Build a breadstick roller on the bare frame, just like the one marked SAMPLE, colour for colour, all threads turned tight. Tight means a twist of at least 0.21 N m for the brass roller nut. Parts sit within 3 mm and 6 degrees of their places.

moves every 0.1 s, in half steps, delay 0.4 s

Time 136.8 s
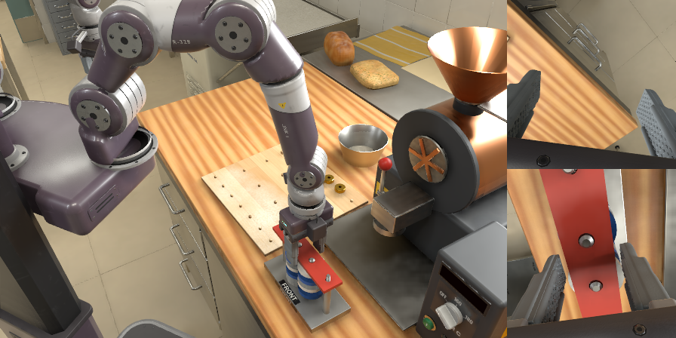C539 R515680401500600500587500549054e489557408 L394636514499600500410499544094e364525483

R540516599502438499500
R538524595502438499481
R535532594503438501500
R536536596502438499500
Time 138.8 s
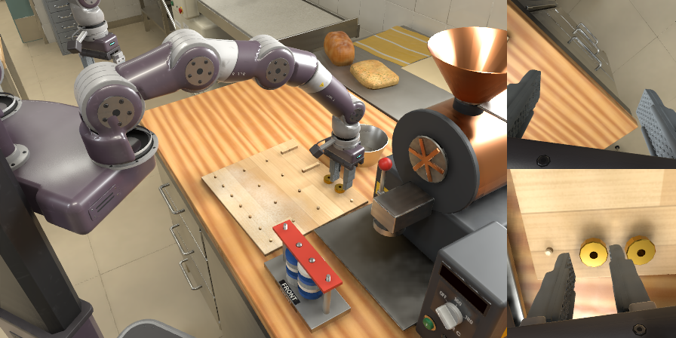C539 R546702478499600500438500578035e499599455 L394636514499600500410499544094e364525483

R496530502
R497524499501500497465
R497512499
R497502499
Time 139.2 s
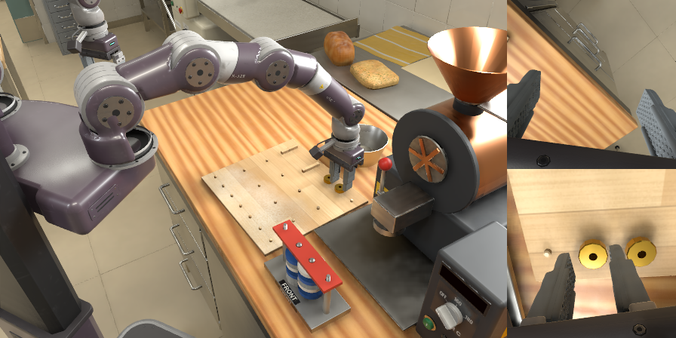C539 R546705478499600500438500578035e498603455 L394636514499600500410499544094e364525483

hold
R497498499
R497478499
R494454497500498500500
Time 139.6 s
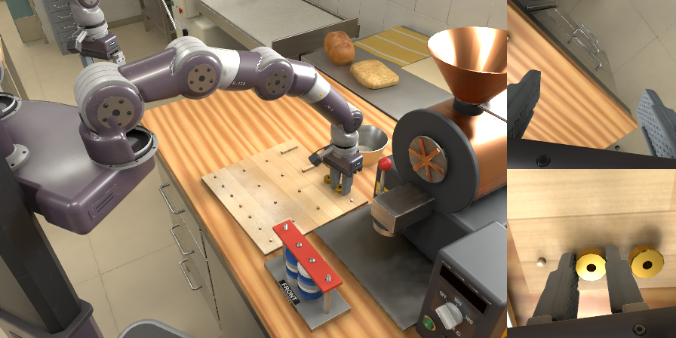C539 R546708478500600500438500578029e498606455 L394636514499600500410499544094e364525483

R484434481500482500500
R471428461501462502500
R458436441499442503500
R448448426498428501500
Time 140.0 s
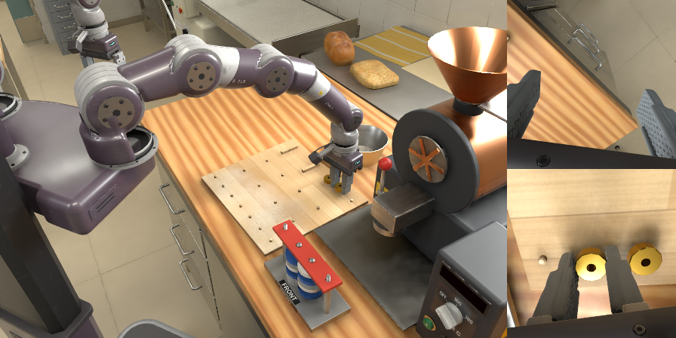C539 R546704478501600500437500578029e498601455 L394636514499600500410499544094e364525483

R445456420498422501500
R443458421499420503500
R443456421499420503500
R443456419498420501500
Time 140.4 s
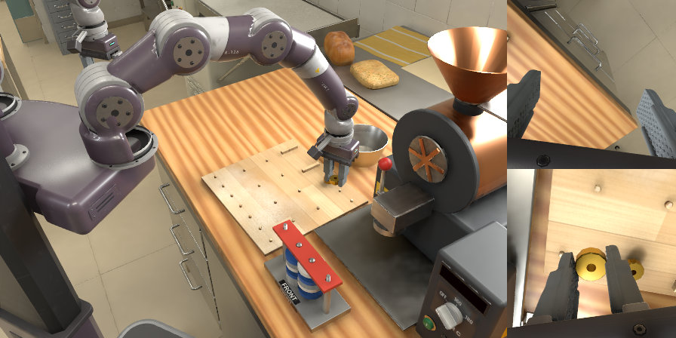C539 R538692467501600500412501548029e497580449 L394636514499600500410499544094e364525483

R443458419498422501500
R443458421499422503500
R445458420499420503500
R445458420498420501500
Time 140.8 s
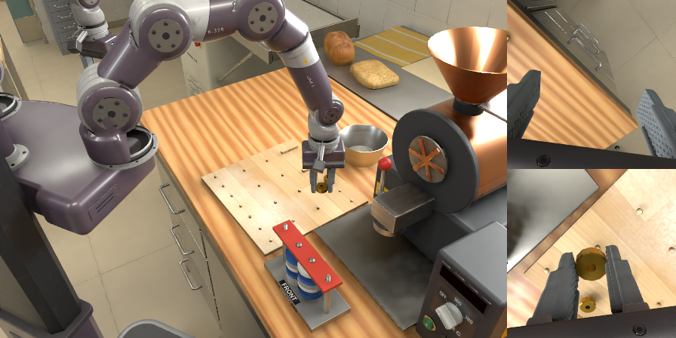C539 R526683450501600500401501490029e493565439 L394636514499600500410499544094e364525483

R443458421500420500500
R445458425500424500500
R454466436498436501500
R467476454498454501500
